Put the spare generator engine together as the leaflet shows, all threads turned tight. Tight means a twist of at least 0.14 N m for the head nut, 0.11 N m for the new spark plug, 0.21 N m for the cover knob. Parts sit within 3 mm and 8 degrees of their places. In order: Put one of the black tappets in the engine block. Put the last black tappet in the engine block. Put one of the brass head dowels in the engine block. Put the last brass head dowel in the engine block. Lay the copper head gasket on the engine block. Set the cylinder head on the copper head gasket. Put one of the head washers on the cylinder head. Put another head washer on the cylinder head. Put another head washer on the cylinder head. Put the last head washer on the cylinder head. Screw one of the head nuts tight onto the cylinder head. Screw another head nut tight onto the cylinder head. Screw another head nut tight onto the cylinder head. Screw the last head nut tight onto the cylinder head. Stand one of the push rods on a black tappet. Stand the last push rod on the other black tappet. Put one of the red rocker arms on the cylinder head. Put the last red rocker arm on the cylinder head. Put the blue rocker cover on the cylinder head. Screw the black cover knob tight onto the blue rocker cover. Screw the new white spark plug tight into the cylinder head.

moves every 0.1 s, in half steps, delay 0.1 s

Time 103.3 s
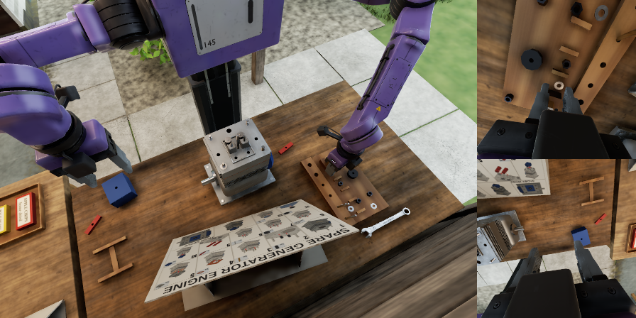C563 R432606300500600499409500459061e369576347 L572677331501600500417501444027e603580396

L504540501499500504497
R504502493 L503540499499500504497
L503540499499500504497
L503540499499500504497
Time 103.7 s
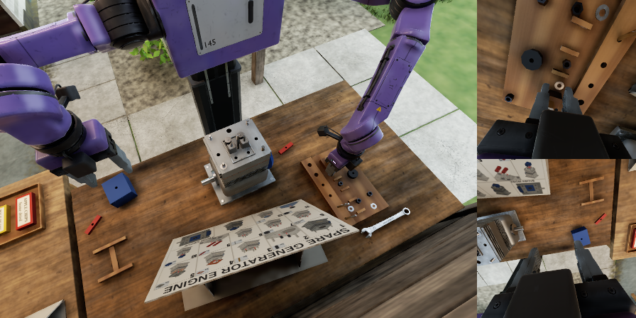C563 R432606300500600500409500459061e369577347 L572677331501600501417501444026e602580396

L503540499497500503497
hold
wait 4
R510502491
hold
